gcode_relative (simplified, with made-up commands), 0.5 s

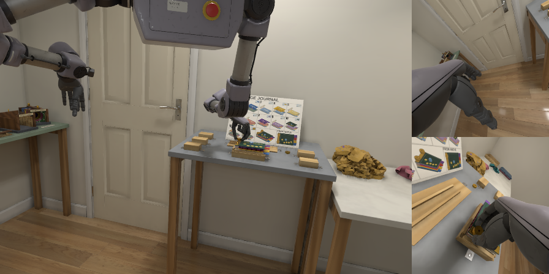R 419 -382 79, 0 0 -100, -43 -90 0, 20, tips 15 27 125, 22 62 125, 5 62 125, -12 43 56, -28 40 51. L 292 342 216, 0 0 -100, -100 0 0, 96, tips 15 12 123, 26 -105 124, 5 -106 125, -16 -106 122, -40 -102 103. Base. Camera -815 146 400, 93 -26 -24, -26 -96 7

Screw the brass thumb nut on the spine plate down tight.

T1 G91 G1 X0.3 Y0.0 Z-1.2 A0.1 B-0.1 C40.2 S27.7
T1 M100 (thumb) 1.0 -4.9 -0.6
T1 M100 (index) 0.1 4.1 0.1
T1 M100 (middle) 0.0 3.9 0.3
